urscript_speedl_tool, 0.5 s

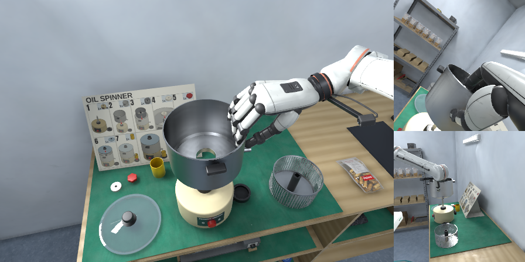R 104 443 396, -48 87 -7, -86 -49 -12, 3, tips 22 52 176, 30 81 177, 5 71 177, -17 74 173, -39 102 155. Base. Camera 789, -3 71 70, 100 4 0

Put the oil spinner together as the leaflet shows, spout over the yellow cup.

speedl(in_tool([-0.003, -0.048, 0.102, -0.05, 0.04, 0.00]), a=5)
rq_move(255)
set_thumb([0.000, 0.000, 0.000])
set_index([0.000, 0.000, 0.000])
set_middle([0.000, 0.000, 0.000])
set_ring([0.000, 0.000, 0.000])
set_little([0.000, 0.000, 0.000])
set_base([0.000, 0.000, 0.000])
